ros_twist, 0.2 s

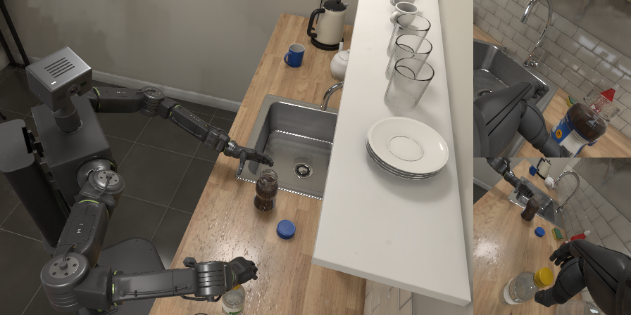R 293 -574 224, 1 0 -100, 96 28 1, 57, tips 12 5 104, 18 74 105, 3 74 105, -11 75 102, -23 76 91. L 591 -196 95, -9 -96 -26, -100 9 0, 81, tips 13 28 93, 18 -106 93, 3 -106 95, -10 -107 91, -25 -103 73. Camera 60 -933 1184, 34 57 -75, 88 -48 4

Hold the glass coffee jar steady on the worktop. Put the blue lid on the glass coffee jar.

right_twist: {linear: {x: 0.063, y: 0.084, z: 0.077}, angular: {x: -0.07, y: -0.13, z: 0.11}}
right_gripper: {position: 0.060}
right_thumb: {thumb_x: 0.000, thumb_y: -0.006, thumb_z: 0.000}
right_index: {index_x: 0.000, index_y: 0.012, index_z: 0.002}
right_middle: {middle_x: 0.000, middle_y: 0.007, middle_z: -0.001}
right_ring: {ring_x: 0.000, ring_y: 0.007, ring_z: -0.001}
right_little: {little_x: 0.000, little_y: 0.008, little_z: -0.003}
left_twist: {linear: {x: 0.000, y: 0.000, z: 0.000}, angular: {x: 0.00, y: 0.00, z: 0.00}}
left_gripper: {position: 0.081}
left_thumb: {thumb_x: 0.000, thumb_y: 0.000, thumb_z: 0.000}
left_index: {index_x: 0.000, index_y: 0.000, index_z: 0.000}
left_middle: {middle_x: 0.000, middle_y: 0.000, middle_z: 0.000}
left_ring: {ring_x: 0.000, ring_y: 0.000, ring_z: 0.000}
left_little: {little_x: 0.000, little_y: 0.000, little_z: 0.000}
